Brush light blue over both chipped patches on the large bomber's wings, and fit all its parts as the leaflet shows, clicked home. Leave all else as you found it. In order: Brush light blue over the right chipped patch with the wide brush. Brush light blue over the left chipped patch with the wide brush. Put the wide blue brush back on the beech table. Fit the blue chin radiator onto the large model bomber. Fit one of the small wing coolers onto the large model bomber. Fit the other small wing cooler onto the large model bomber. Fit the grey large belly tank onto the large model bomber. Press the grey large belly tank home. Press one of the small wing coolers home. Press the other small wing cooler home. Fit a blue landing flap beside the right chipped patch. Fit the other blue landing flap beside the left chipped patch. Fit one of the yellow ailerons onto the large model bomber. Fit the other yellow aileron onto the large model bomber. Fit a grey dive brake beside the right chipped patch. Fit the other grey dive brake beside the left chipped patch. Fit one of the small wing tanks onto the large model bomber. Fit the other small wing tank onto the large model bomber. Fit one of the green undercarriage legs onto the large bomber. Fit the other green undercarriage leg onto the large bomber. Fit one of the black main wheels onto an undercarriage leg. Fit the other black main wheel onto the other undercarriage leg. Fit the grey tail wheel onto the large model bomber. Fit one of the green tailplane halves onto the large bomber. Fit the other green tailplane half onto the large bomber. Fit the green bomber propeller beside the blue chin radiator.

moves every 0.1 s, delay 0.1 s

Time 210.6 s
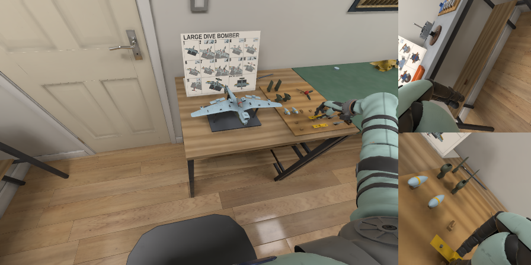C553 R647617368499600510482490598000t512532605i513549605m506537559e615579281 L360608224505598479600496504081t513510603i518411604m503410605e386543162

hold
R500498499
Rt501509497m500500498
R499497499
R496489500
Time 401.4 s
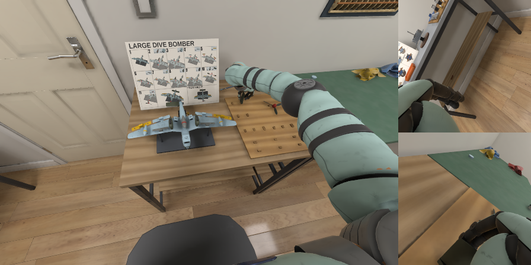C553 R561617398497598520598500518018t512524604i520554605m505554605e565553318 L360608224505598479600495504081t513510603i518411604m503410605e387543162

Rt500502500i500498500m500498500
Rt500504500i500496500m500496500
Ri500496500
Rt500504500i500496500m500496500
Rt500504500i500495500m500496500
Rm500496500
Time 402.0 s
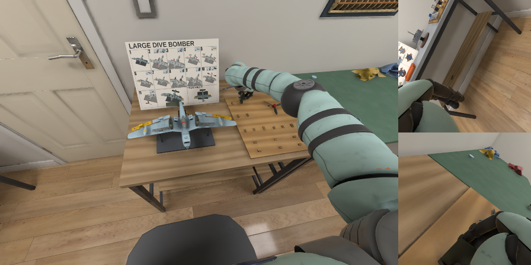C553 R561617398497598520598500518010t512527604i520550605m505550605e565553318 L360608224505598479600495504081t513510603i518411604m503410605e387543162

Rt500504500i500495500m500496500
Rt500504500i500495500m500496500
Rt500504500i500495500m500496500
Rt501500500i499499500m499500500
Rt501506498i498498499m500498499
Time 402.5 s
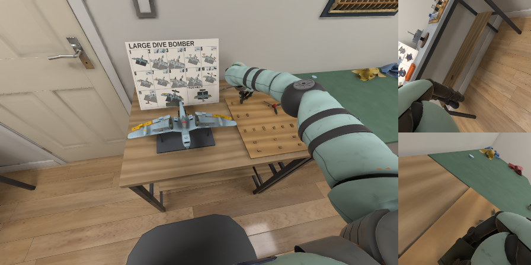C553 R561617398497598520598499518001t513531605i521545606m505545605e565553318 L360608224505598479600495504081t513510603i518411604m503410605e387543162

Rt501512495i498496497m500496497
Rt501515494i498494497m500494497
R501497499t501513495m499494497
R501494499i499493497m499493497
R501491498
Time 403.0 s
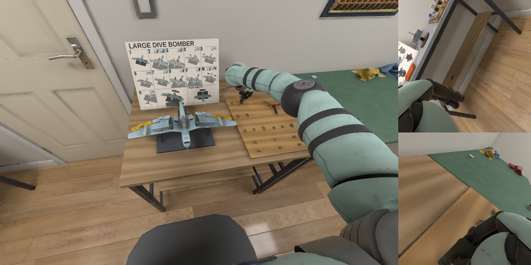C553 R561617398497598520598499518000t513534604i519545605m506545605e565553318 L360608224505598479600495504081t513510603i518411604m503410605e387543162

R501489498
R500487499
R501486499
R501490499
hold
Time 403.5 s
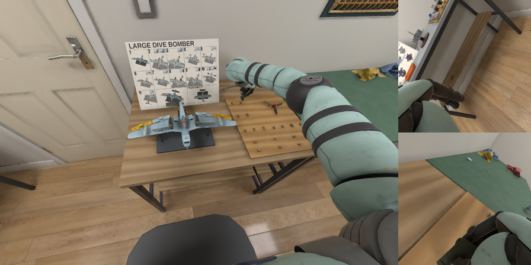C553 R561611398497598520598499518000t513533604i520544605m505545605e567550318 L360608224505598479600495504081t513510603i518411604m503410605e387543162

hold
hold
R496499497499500503500
R491498495498500507500
R487498494497500511500
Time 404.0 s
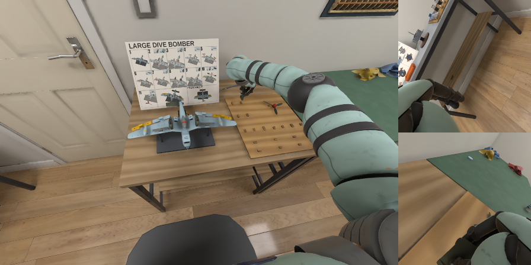C553 R559611398494598519598503518000t513533604i521544605m505545605e567549318 L360608224505598479600495504081t513510603i518411604m503410605e387543162

R484498494496500514500
R482499493495500516500
R480499492495500517500
R479499492496500517500
R479498492496500517500
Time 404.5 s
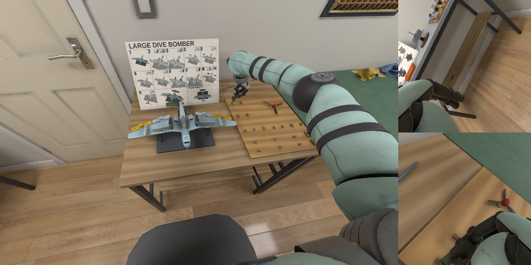C553 R548611394467594511594531517000t512533604i520544605m505545605e570549317 L360608224505598479600495504081t513510603i518411604m503410605e387543162

R479499492496500517500
R479499492496500518500
R479499492496500518500
R479499492496500518500
R479500492496501518500
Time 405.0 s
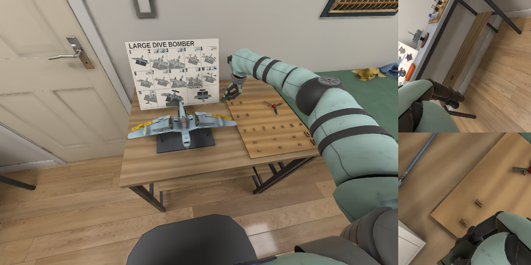C553 R535611390439579505579560513000t512533604i520543605m505545605e573551317 L360608224505598479600495504081t513510603i518411604m503410605e387543162

R479500491496500517500
R478500491496500517500
R478500492497500518500
R479500492497500518500i498495498m499492495
R479500491497500518500e502511499
